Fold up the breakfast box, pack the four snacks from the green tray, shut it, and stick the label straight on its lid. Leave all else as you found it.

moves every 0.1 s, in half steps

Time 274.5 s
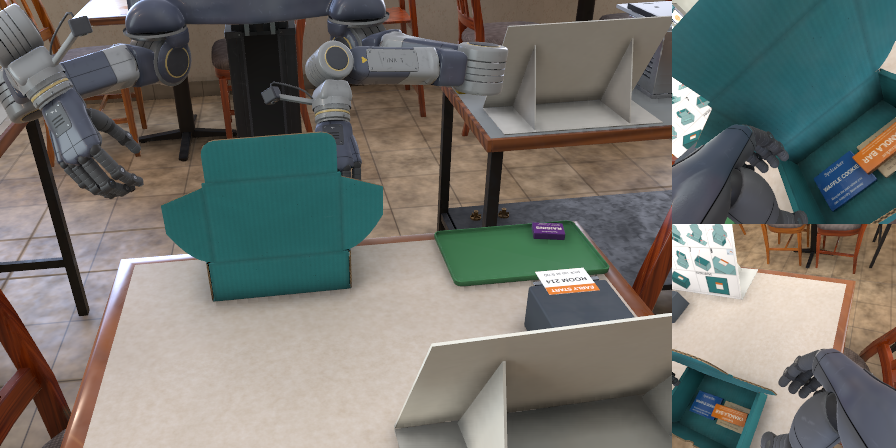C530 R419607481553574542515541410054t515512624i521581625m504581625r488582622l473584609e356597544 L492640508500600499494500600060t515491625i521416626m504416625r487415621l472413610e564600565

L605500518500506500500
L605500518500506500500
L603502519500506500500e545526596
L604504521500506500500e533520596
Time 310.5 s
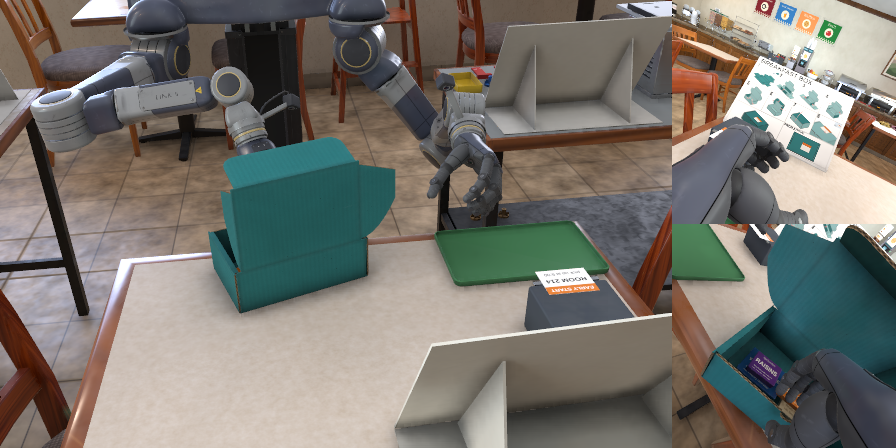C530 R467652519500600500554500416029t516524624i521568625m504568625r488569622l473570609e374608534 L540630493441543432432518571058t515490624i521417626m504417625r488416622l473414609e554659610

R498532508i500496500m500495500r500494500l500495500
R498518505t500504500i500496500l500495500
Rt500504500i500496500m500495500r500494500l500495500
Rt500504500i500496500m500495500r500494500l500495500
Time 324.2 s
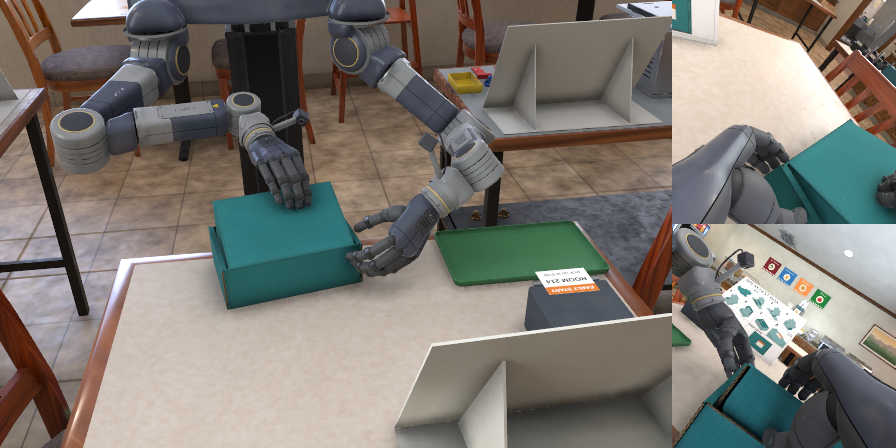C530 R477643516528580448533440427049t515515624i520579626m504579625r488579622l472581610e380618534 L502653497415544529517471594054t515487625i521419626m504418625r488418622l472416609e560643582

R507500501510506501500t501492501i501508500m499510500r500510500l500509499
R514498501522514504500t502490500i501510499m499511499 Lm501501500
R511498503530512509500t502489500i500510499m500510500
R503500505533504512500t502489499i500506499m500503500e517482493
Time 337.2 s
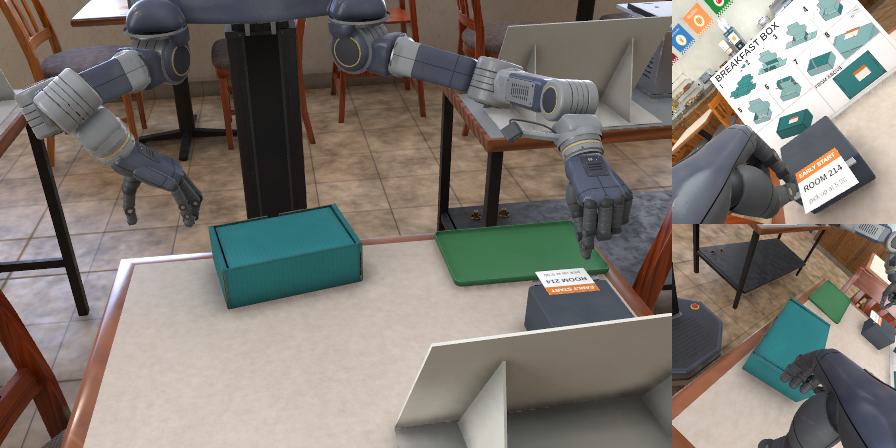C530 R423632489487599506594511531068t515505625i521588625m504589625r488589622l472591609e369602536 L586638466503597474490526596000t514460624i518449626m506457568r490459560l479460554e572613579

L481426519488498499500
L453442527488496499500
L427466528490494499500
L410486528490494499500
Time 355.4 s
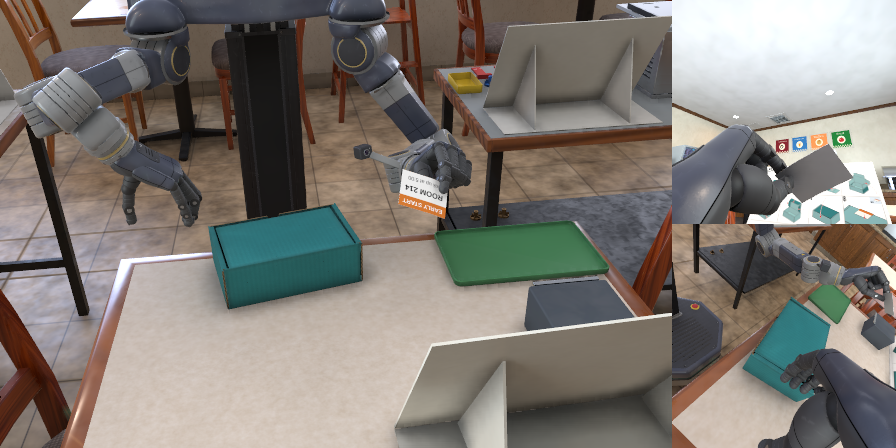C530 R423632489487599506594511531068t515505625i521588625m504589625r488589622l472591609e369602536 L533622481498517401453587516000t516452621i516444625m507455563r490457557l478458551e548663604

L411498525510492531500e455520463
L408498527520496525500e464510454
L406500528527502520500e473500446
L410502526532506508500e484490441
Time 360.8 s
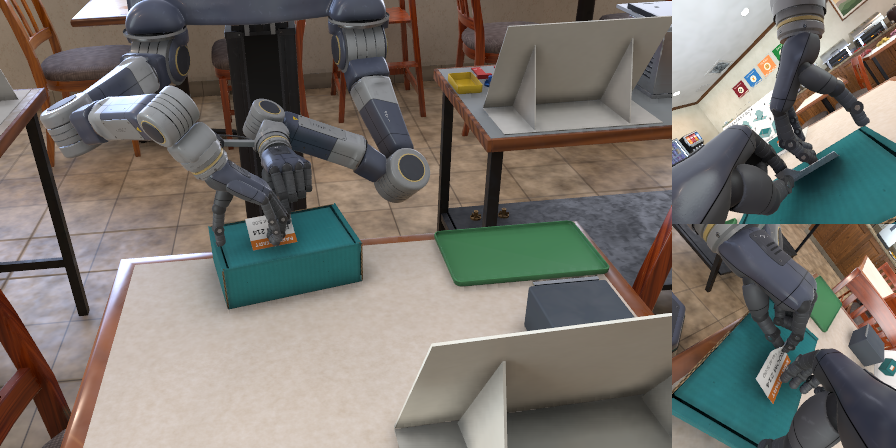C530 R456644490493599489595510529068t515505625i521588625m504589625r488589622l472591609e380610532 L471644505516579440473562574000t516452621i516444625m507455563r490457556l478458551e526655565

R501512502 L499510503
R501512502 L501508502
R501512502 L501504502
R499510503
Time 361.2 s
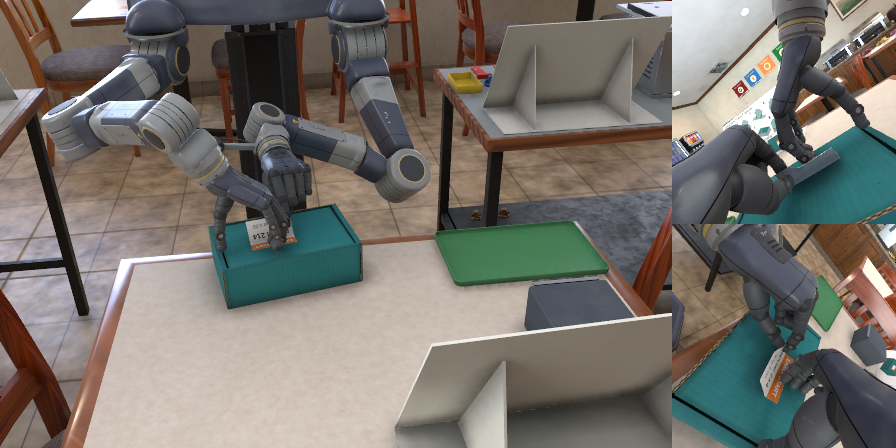C530 R457646490494599489595510529068t515505625i521587625m504589625r488589622l472591609e380611532 L471646505516579440473562574000t516452621i516444625m507455563r490457556l478458550e526656566

L501502502
hold
hold
Ri501502500
Ri501502501
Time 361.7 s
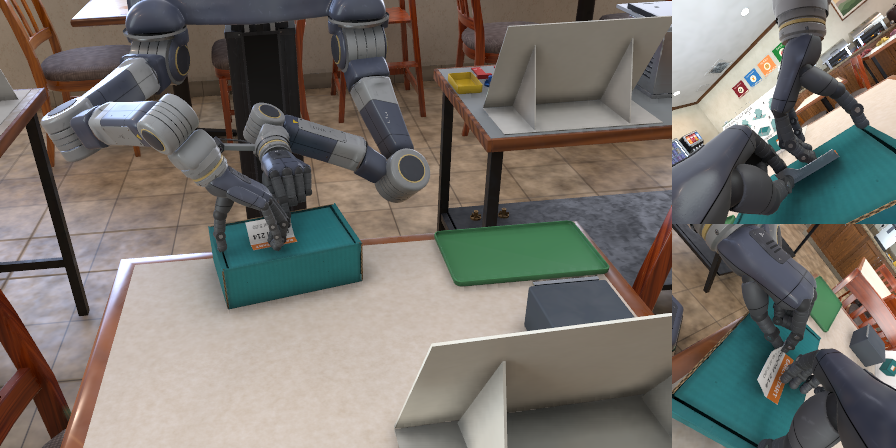C530 R457647490494599489595509529068t515505625i521587625m504589625r488589622l472591609e379612532 L471646505516579440473562574000t516452621i516444625m507455563r490457556l478458550e526656566

Lt504478488i505526487
L502496499t501492497i501509497
Ri501503500 L502494499t500501500i500499500
L502494499t500502500i500498500
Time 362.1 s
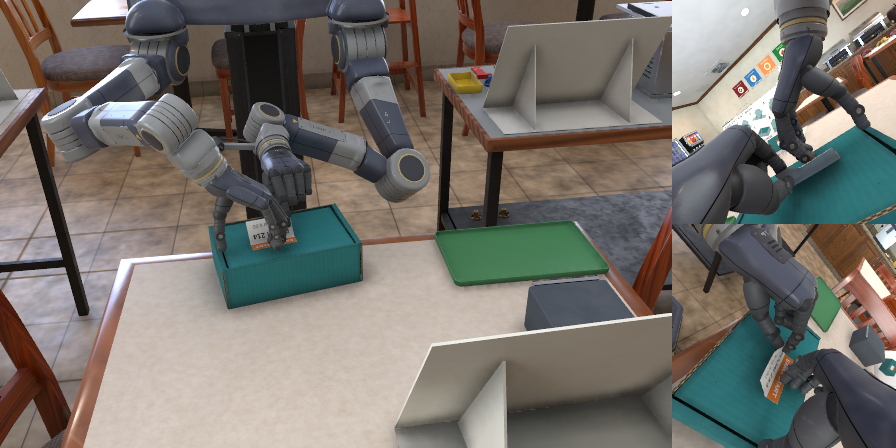C530 R457646490495599489595508529068t515505625i521587626m504589625r488589622l472591609e379612532 L471646505516579440473562574000t516452622i516442625m507455563r490457556l478458550e526656566

R498506501 L500492500t500503500i500497500
R495488498 L500492500t500504500i499497500
R491468500500500504500 Lt500503500i499497500
R488462516510500506500i500499500 Lt500503500i500500499
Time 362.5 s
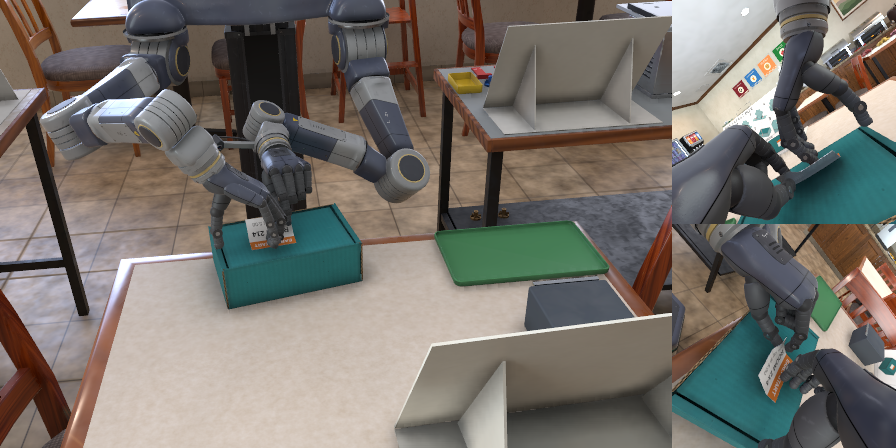C530 R456645489493599489595509529069t515505625i522590626m504589625r488589622l472591609e380610532 L471645504516579440473562574000t516456622i516439625m507455563r490457556l478458550e526655565

R484472534520500507500 Li500501500
R482490539523500508500e498490501
R485504535520500507500
R494520523512500505500
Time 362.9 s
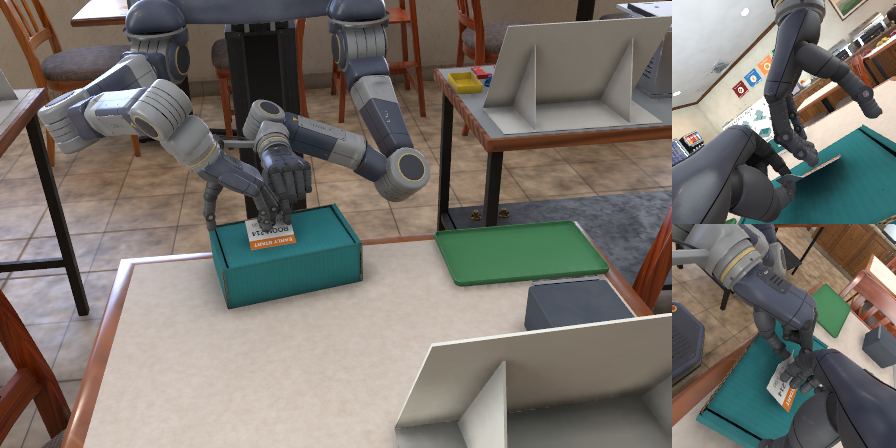C530 R452641497488599504595510531069t515505625i522589626m504589625r488589622l472591609e379608532 L471644504516579440473562574000t516458622i516440625m507456563r490457556l478458550e526655565

R504530512505500502500
R505526504 L501498502
R501520502 Lt500499500
R501514502
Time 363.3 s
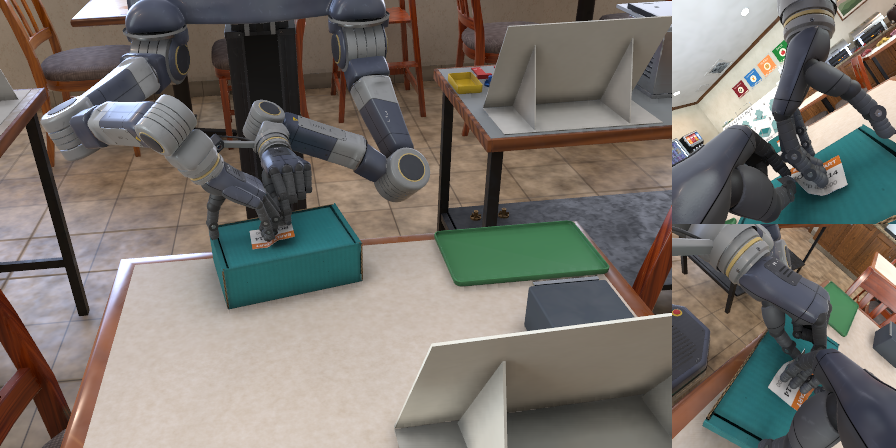C530 R452646498487599507595510531069t515505625i522589626m504588625r488588621l472591609e380611532 L471645504516579440473562574000t516458622i516440625m507456563r490457556l478458550e526655565

R498512501
R498512501 Lt500499499
Rr499502500
Lt500498499
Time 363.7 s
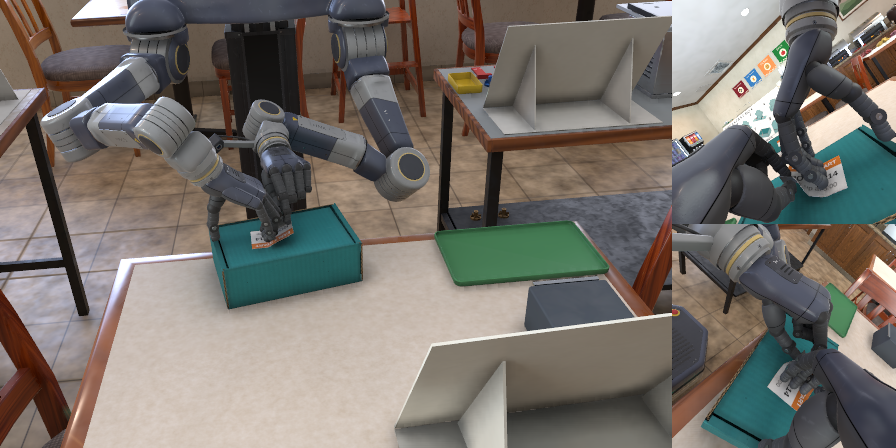C530 R453647498489599506595509531068t515505625i522589626m504588624r488588621l472591609e379612533 L471644505516579440473562574000t516458622i516440625m507456563r490457556l478458550e526655565

Rm499501502
hold
Rr499503501
hold
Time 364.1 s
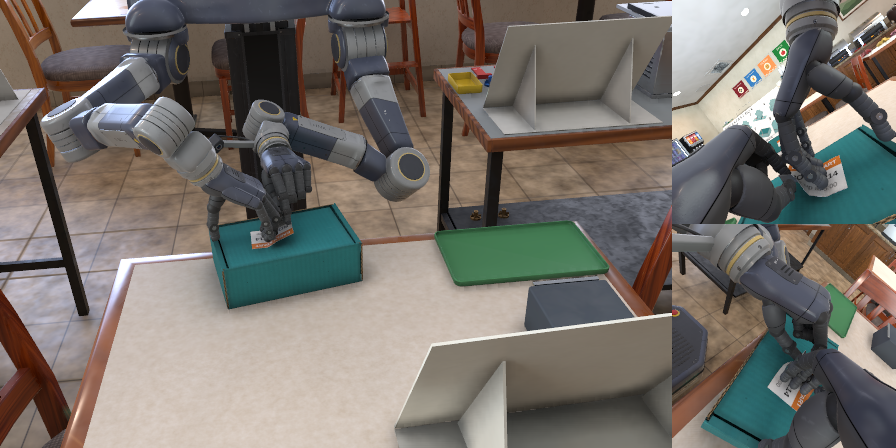C530 R452647499489599506595508531068t515505625i522589626m504588625r487588621l472591609e379612533 L471644505516579440473562574000t517457621i516440625m507456563r490457556l478458550e526655565

Lt498508503i500503500m499501512r500503510l501503509
Rm499502502r499504500 L501500502t498509503i500504500
L500502504i501504500
Li501505500m500499503
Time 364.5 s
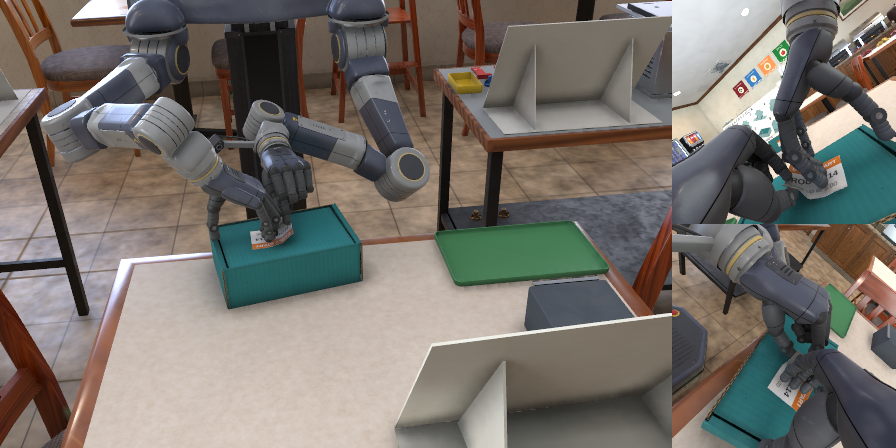C530 R453646498489599506595508531068t515505625i522589626m504588625r487589622l472591609e379612533 L471645505516579440473562574000t515464624i516442625m506457573r490460564l479461558e526655566

R497508499r500502500 L498502505i500505500
R493496499 L498502505i500505500
R485482497r501499500 L498502505t501494499i501507498
R466478491r501498500 Lt502481494i503517492m500500497r500499498l500499498
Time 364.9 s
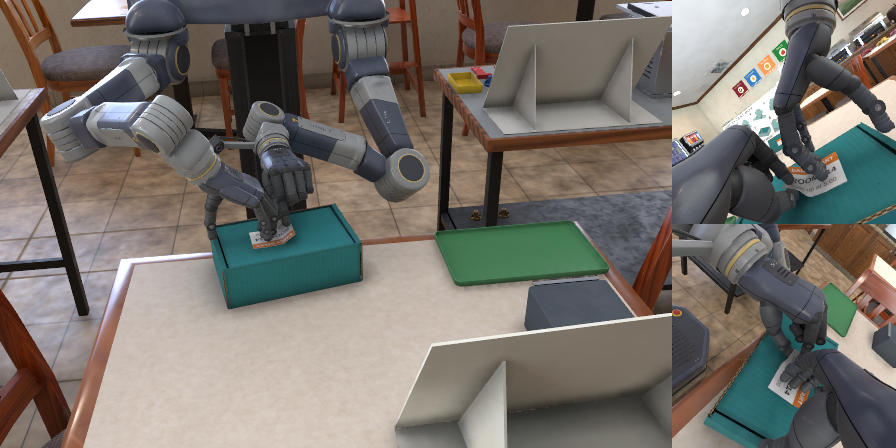C530 R451645498488599507595510531069t515505625i522589626m503590627r487591622l472591609e379611533 L471645505516579440473562574000t515465624i517448626m506456574r490460566l479461559e526656566

R450484488m501499499e476484506 Lt504472488i505524486r500500497l501500497
R450502488 Lt503480491i504518490m500500497
R465516489r500499500 Lt502483493i503516492m500500497r500500497l501499497
R482518496 Lt502487495i503514494m500500497r500500497l501500497
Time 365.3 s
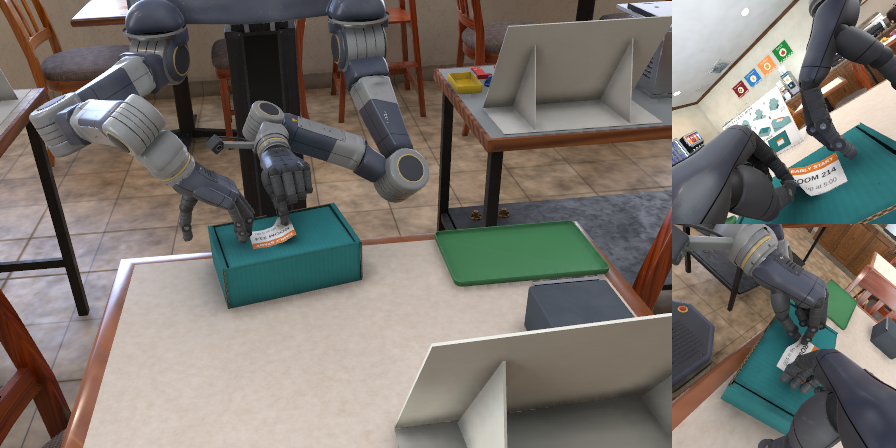C530 R441645495487599507595510531069t515505625i522589626m504589626r488589622l472591609e374610534 L471645506516579440473562574000t515460623i517450624m506456571r490460563l479461556e525656566

R496512500 Lt502486495i503515493m500500497
R501508502 Lm500500497r500500497l500500498
R501508502 Lt503484494i503516492m500500497l500500498
R498508501 Lt503483494i503517492m500500497r500499497
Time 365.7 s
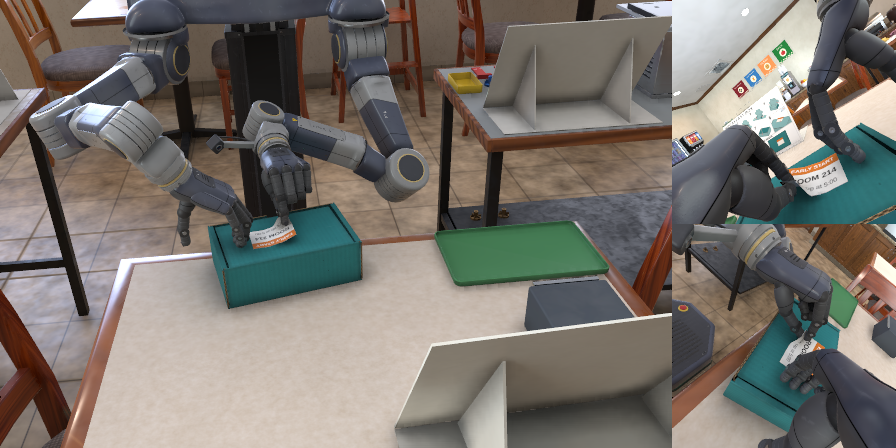C530 R441646495488599507595509531068t515505625i522589626m504588625r488589622l472591609e374611535 L471645506516579440473562574000t514460623i517450624m506456567r490460559l479460553e525656566

R498508501499502503500 Lt503482493i503518491m500500497l500499498
Li503519491m500500497
Rm499501501 Lt503481492i503520490m500499498r499499499
Lt503480491i503521489m500499498l500499499
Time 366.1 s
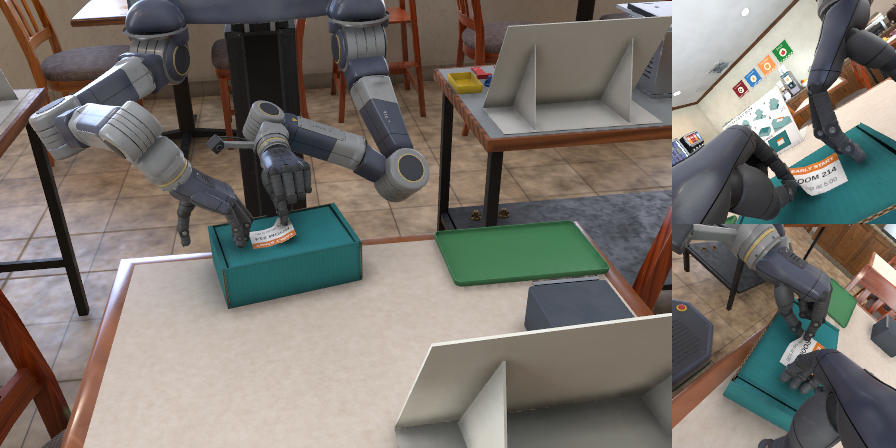C530 R441647495488599506595509531068t515505625i522589626m505588625r488589622l472591609e373611535 L471645506516579440473562574000t515460623i517450624m506456564r490459557l479460551e526656566

Lr499499499
Rm499502501 Lt504478490i505522488r500499499
L499500503i505523488r500498499l500499500
Lt504477489i505524487
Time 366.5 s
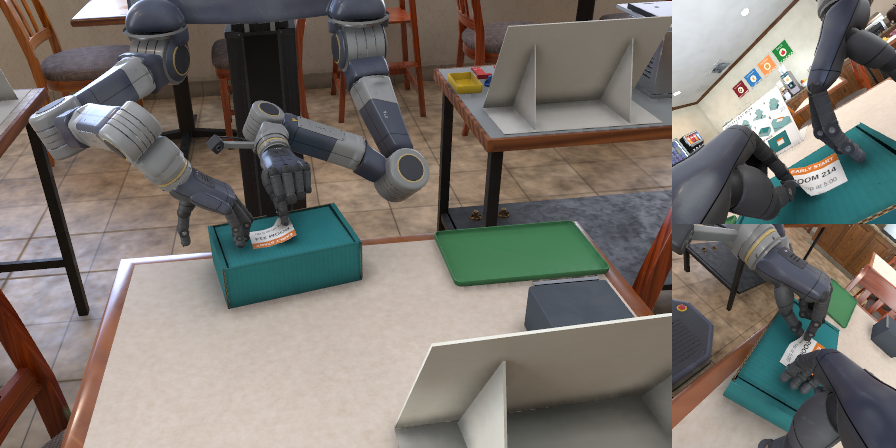C530 R441647495488599506595509531068t515505625i522589626m504588625r488589622l472591609e373611535 L471645506516579440473562574000t514459623i517450624m506455563r490458556l478459551e525656566

L497500504t504476489
Li505525486
Lt505474487i506527484
Rm499502502 Lt506471484i507530481
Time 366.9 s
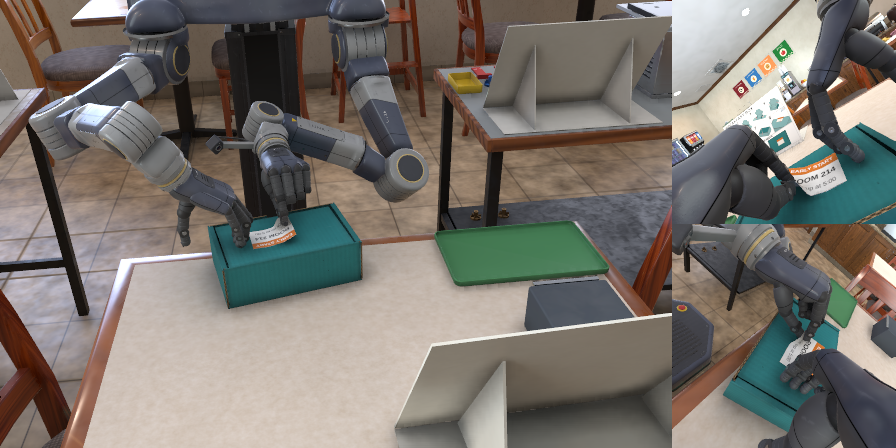C530 R441647495488599507595509531068t515505625i522589626m504588625r488589622l472591609e373611535 L471645506516579440473562574000t514459623i517450624m506455562r490457556l478458551e525656566

Lt507468482i508533478
hold
R501500502m499503502
R506486503
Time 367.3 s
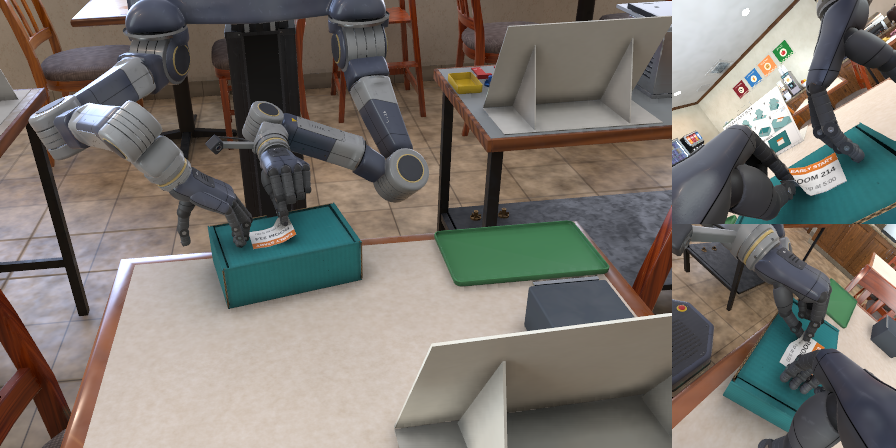C530 R441646495488599507595509531068t515505625i522589626m504588626r488589622l472591609e373611535 L471645506516579440473562574000t514458623i517450624m506455562r490457556l478458551e525656566

R521482509m499503501
R542490518501498502500m500500499
R542506518m501498499
R522520511500498500500m501498499e510506497
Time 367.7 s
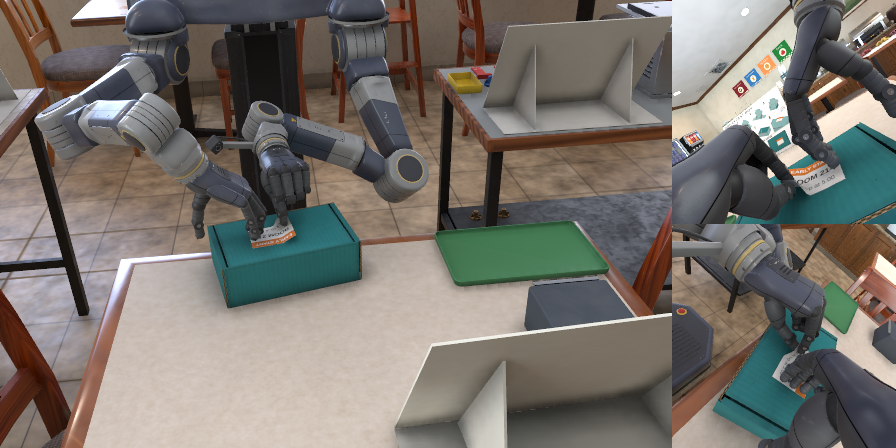C530 R447645497487599507594510531069t515505625i522589626m504590626r488589622l472591609e377611533 L470646506516579440473562574000t514459623i517450624m506455562r490457556l478458551e525656566

R505522504 Le503494496
Rm500501500
R497504504m500502501
R499490503
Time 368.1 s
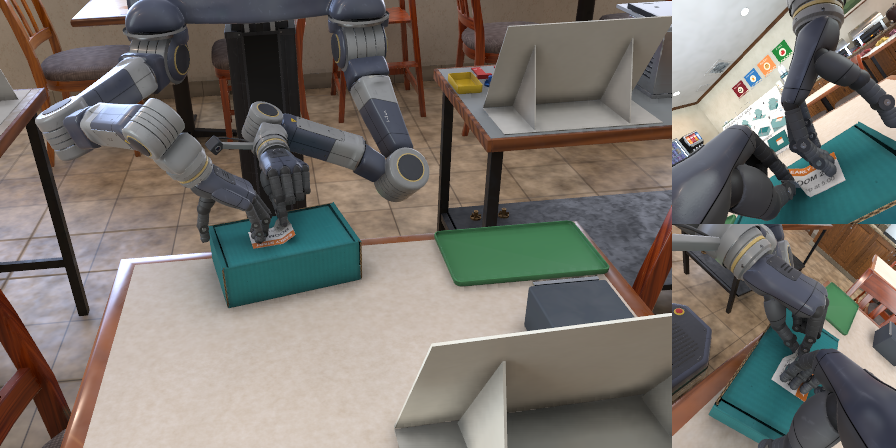C530 R448647498488599507594509532068t515505625i522589626m504587624r488589622l472591609e377611533 L470646506516579440473562574000t514459623i517451624m506455562r490457556l478458551e525655565

R507484505
R523492508
R524506510
R513518507
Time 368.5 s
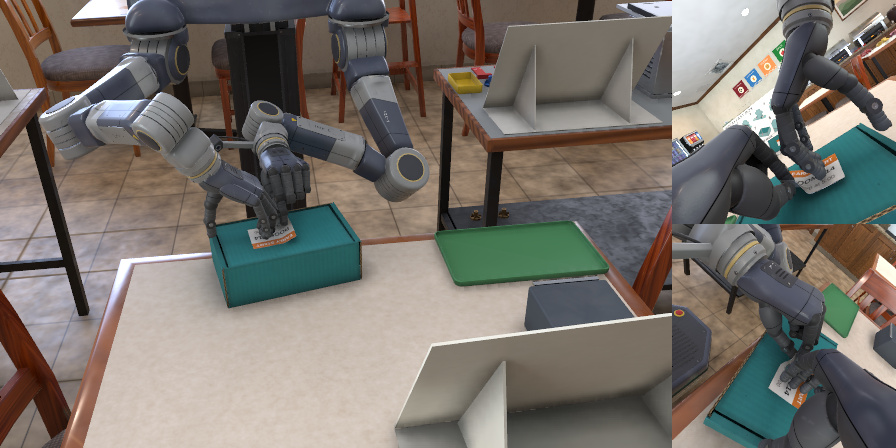C530 R452646499487599507594510532069t515505625i522589626m504589626r488589622l472591609e379611533 L470645506516579440473562574000t514459623i517451624m506455562r490457556l478458551e525655565

R504518503
hold
hold
hold
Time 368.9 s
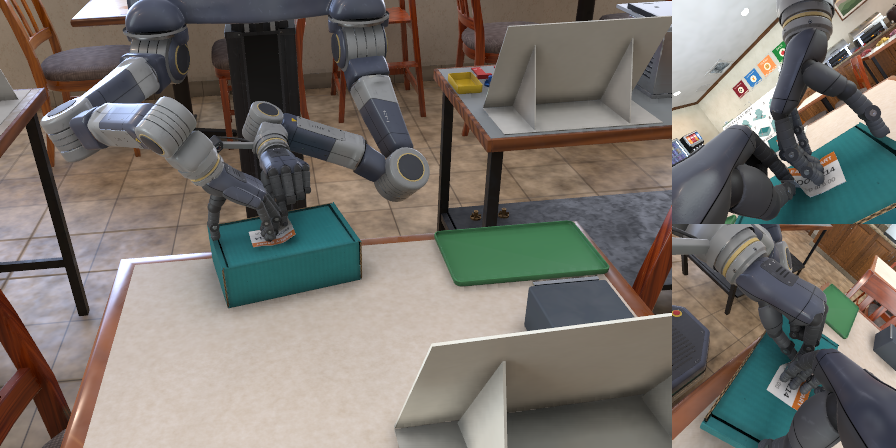C530 R453647499488599507594509532068t515505625i522589626m505587624r488588622l472591609e379612533 L470646506516579440473562574000t514459623i517451624m506455562r490457556l478458551e526655566

L501496502t504483493i503518491
Rm499503502 Lt499500500i500501500
L501494502t500501500i500498500
Rm499504502r499501500 Lt500503500i499497500
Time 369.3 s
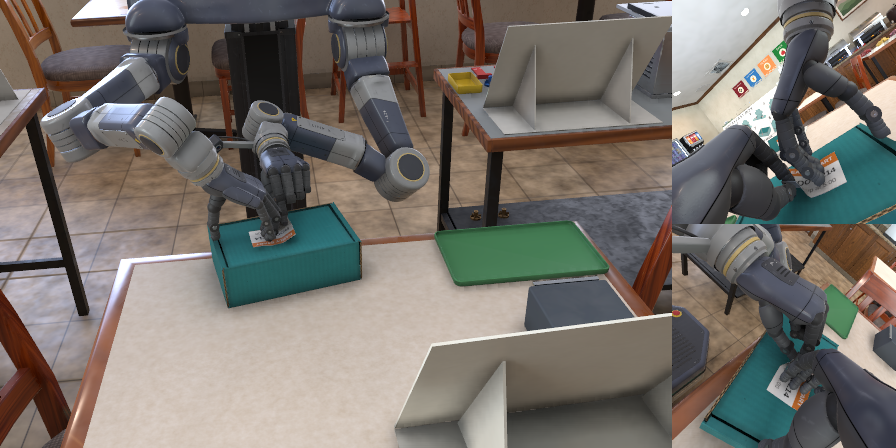C530 R453647499489599507594508532068t515505625i522589626m504587625r488589622l472591609e379612533 L470645506516579440473562574000t514461624i517450625m506455562r490457556l478458551e525655565

L503496505t500503499i499496499
L504498507t500506500i499491500m500500502r500501502l500501501
Rm499505502 L503498510t500506500i499491501m500503504r500500504l501502505
Rr501500500 L502496512t500506500i499491501m500500505r500501504l500501503
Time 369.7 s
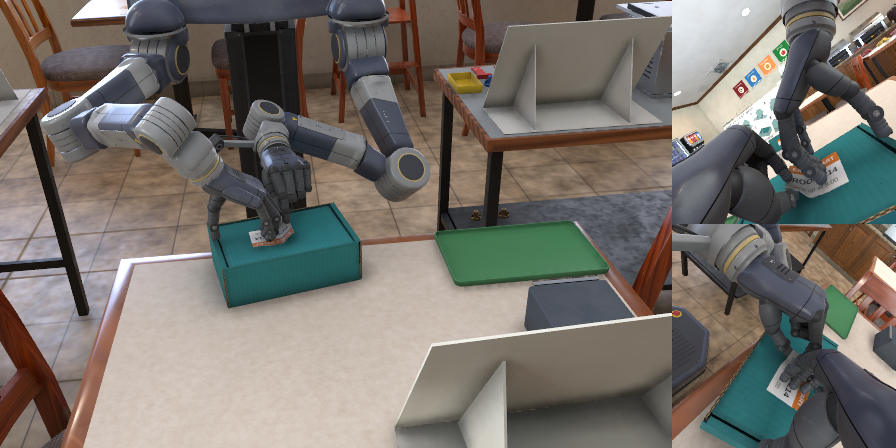C530 R453647499489599507594508532068t515505625i522589626m505587625r487589622l472591609e379612533 L471645507516579440473562574002t515466624i516442624m506456564r490457558l478459552e526655566

Rm498505502 L501496515t500506500i499494501m500502505r500503504l501502506
Rm498505502 L500498516t499505501m500500507r500503504e495512512
L500498516t499504501i499499501r500500503e491518516
L500498516t499498500i500504499m500499504r500500504l500500502e490516515
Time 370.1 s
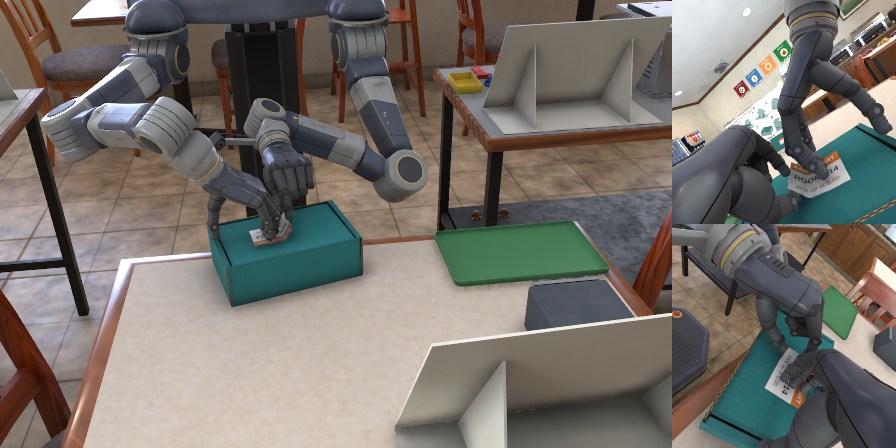C530 R453646499489599507594508532069t515505625i522589626m505589625r488589622l472591609e379612533 L471645508516578440473562574008t516469624i516436625m506457571r490460562l479461558e525657568

Rm498504502 L500498513t500490498i501510497m500499500r500500501l500500499
R497512499 L502500504500500500500t500498500i500501500m500500502r500500502l500500501
Lr500500501
Rm498503501
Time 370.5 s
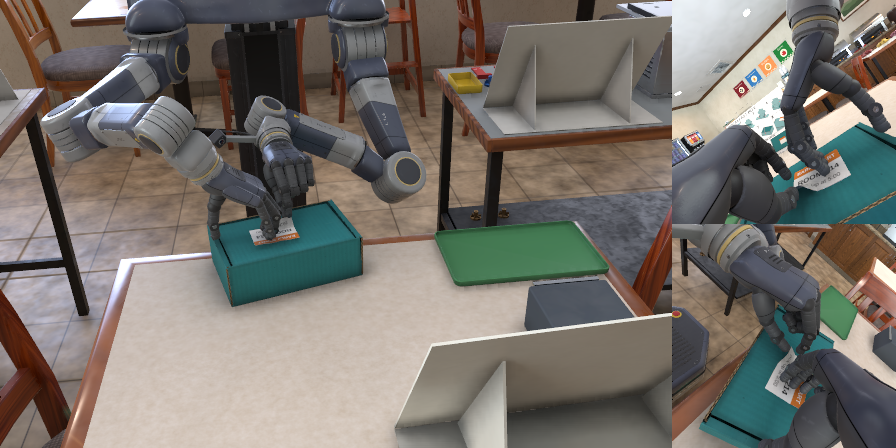C530 R453646499489599507594508532069t515505625i522589626m504589626r488589622l472591609e379612533 L471644510516578440473562574004t515467624i516440625m506457574r490460565l478461559e524659569

L500500500r500500501
hold
L500500500
hold
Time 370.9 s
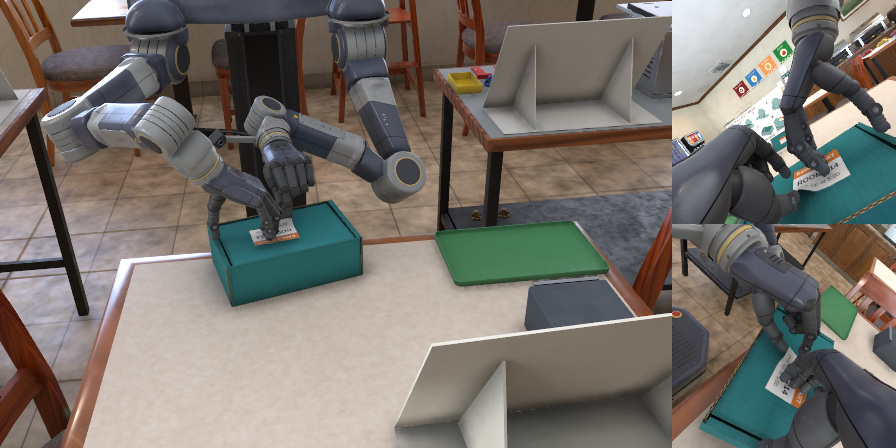C530 R453646499489599507594508532069t515505625i522589626m504589625r488589622l472591609e379612533 L471644510516578440473562574006t515469624i515438626m506457575r490460566l478461559e524659569

L500500500
hold
L500500500
hold
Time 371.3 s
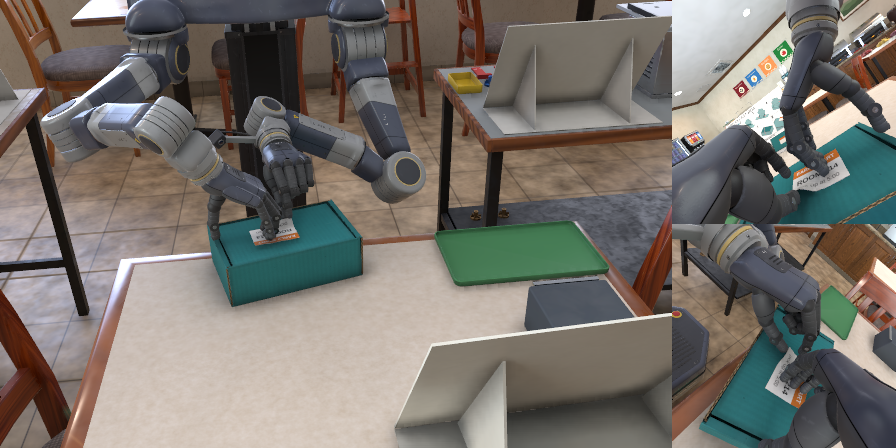C530 R453646499489599507594508532069t515505625i522589626m504589625r488589622l472591609e379612533 L471645510516578440473562574006t515469624i515438626m506457575r490460566l478461559e524659569

L501500502
L501500506e496510509
Rm499502502 L503500510e492516518
L502500512e492516518
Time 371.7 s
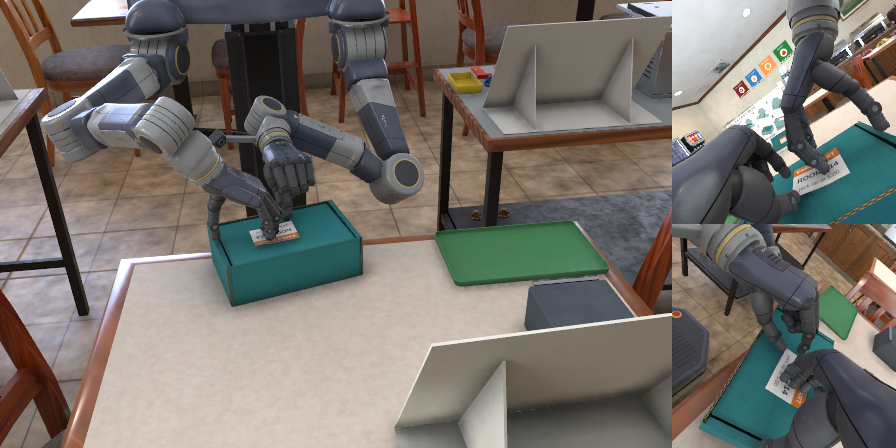C530 R453646499489599507594508532069t515505625i522589626m504589625r488589622l472591609e379612533 L471645511516579440473562574006t515469624i515438626m506457575r490460566l478461559e523660571

L503498514e493514517
Rm499502501 L504496516e492512515
L504492516e491510514
L504488516e491510512
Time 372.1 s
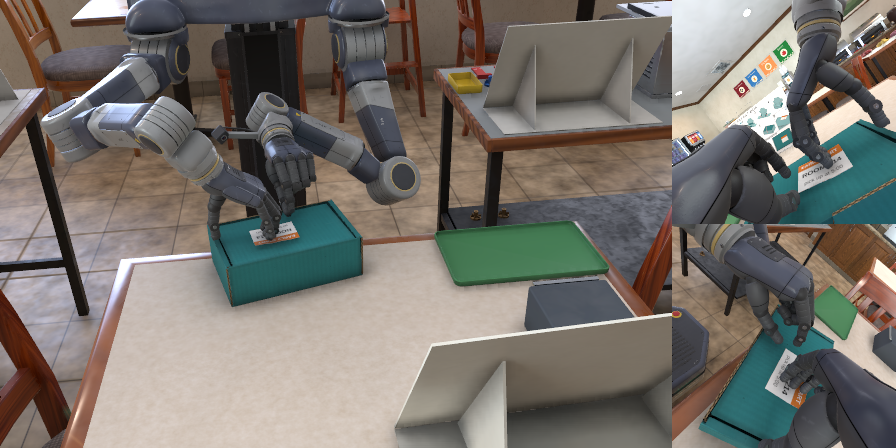C530 R453646499489599507594508532069t515505625i522589626m504589625r488589622l472591609e379612533 L472644514516578440473562574006t515469624i515438626m506457575r490460566l478461559e522663574

L505488513e493508508
L504494507
hold
hold
